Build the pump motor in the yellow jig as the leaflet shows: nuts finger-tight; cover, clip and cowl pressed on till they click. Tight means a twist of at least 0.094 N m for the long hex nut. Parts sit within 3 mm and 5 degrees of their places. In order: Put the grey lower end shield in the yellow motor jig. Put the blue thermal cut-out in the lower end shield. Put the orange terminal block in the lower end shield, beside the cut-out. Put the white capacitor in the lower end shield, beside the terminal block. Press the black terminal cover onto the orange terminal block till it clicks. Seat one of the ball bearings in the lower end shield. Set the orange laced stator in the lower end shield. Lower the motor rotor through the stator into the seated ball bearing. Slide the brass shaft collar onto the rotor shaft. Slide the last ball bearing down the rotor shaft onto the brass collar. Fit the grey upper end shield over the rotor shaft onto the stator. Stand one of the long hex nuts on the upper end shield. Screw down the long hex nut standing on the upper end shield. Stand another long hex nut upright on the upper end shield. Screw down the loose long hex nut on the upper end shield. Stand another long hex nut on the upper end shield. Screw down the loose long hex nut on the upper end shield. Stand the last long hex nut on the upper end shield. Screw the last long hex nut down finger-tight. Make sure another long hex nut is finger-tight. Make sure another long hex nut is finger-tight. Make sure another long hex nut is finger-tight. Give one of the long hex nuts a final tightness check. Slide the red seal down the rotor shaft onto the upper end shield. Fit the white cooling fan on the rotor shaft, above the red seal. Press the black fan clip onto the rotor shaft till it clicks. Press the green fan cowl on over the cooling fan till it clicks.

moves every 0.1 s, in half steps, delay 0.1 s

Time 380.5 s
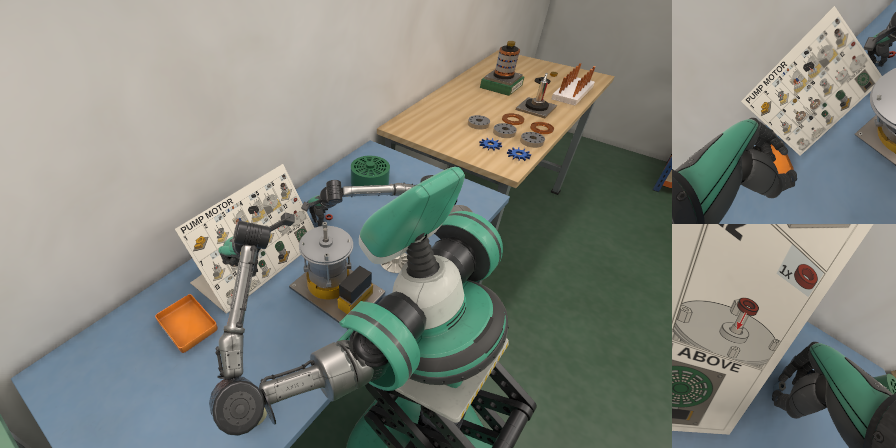C541 R476759547500600500445500584004t515532624i516560626m506543574r490540566l479539560e576717532 L440698436500600500563500422014t515473624i515432626m506456574r490460566l479460559e447696346

Rt500504500i500497500
Rt500503499i500496499
Rt500509497i501490496m500500497r500500498l500501498
Rt501514495i502485494r500500497l501500497
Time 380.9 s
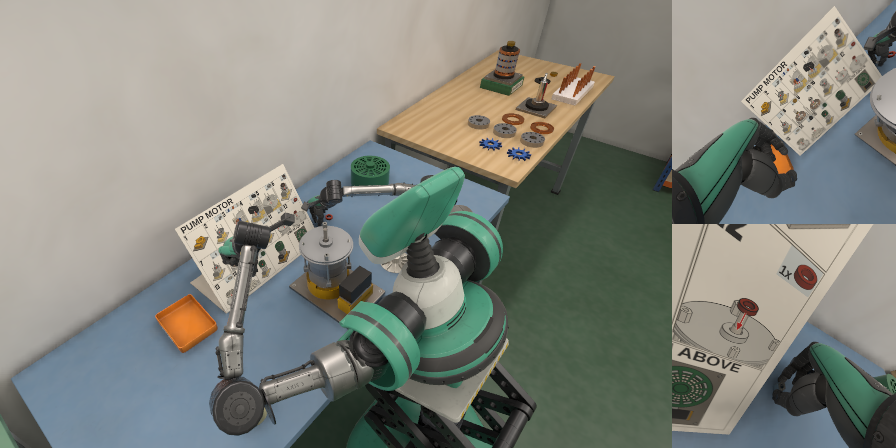C541 R476759547500600500445500584002t515534625i516558626m506543574r490540566l479539559e576717532 L440698436500600500563500422014t515473624i515432626m506456574r490460566l479460559e447696346

Rt502515495m500500497l501500497
Rt502516495i503485495m500500497r500500497l501500497
Rm500500497r500500497
Rm500500497l500500498
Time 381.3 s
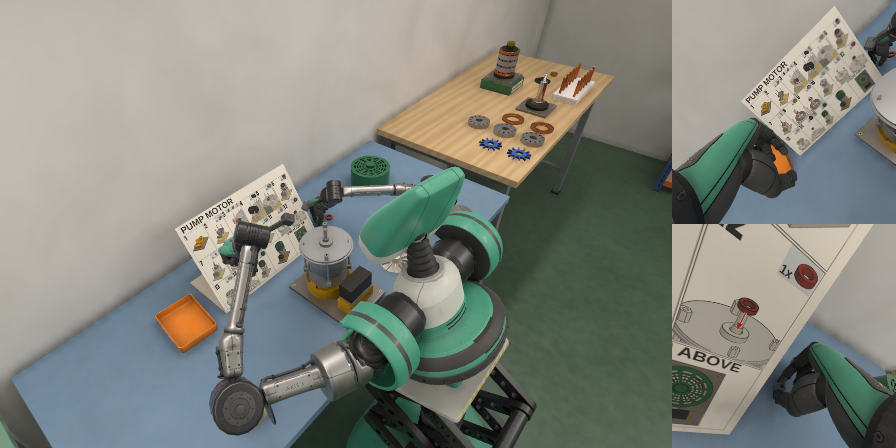C541 R476759547500600500445500584001t515535624i516557626m506544570r490540562l479539556e576717532 L440698436500600500563500422014t515473624i515432626m506456574r490460566l479460559e447696346

Ri502485494m500500497r500500497l500500498
R500496500
R500480500m500500497r500501497l500501498
R500458500
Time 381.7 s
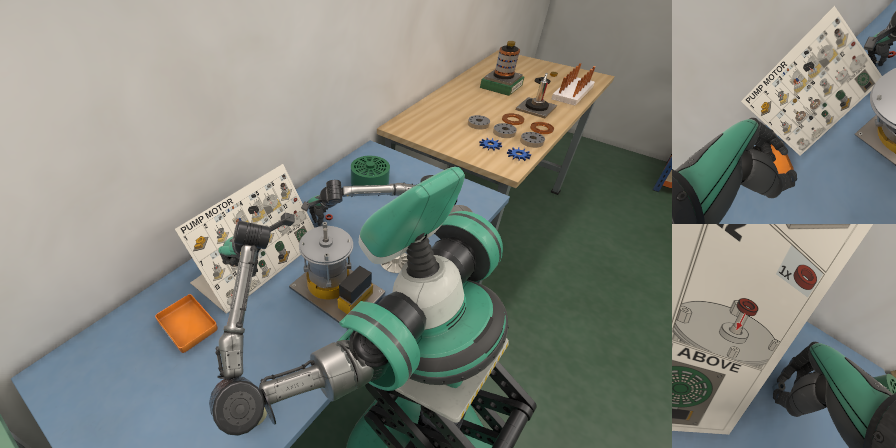C541 R476758547500600500445500584001t515535624i517557626m506544567r490540559l479540553e576717532 L440698436500600500563500422014t515473624i515432626m506456574r490460566l479460559e447696346

R500430500m500500497l500501498
R500410498t503515495r500501498
R500394500
R500388500m500501499r499501499l500501499
